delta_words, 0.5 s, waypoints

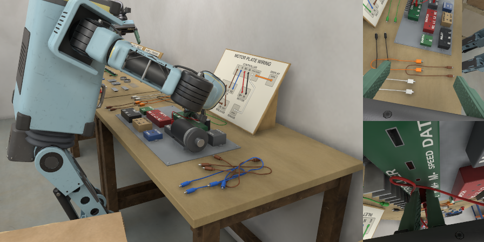R 26 470 1325, -33 70 63, -89 -1 -46, 11. L -267 223 1714, 33 71 -62, -89 1 -46, 100. Base. Camera 518, 0 35 94, 100 0 0

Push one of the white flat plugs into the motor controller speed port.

R right 11 up 71 near 20 tipnear 1 ccw 2 tipright 3 open 51 L right 25 down 37 away 14 tipnear 2 cw 15 close 61 B500500500
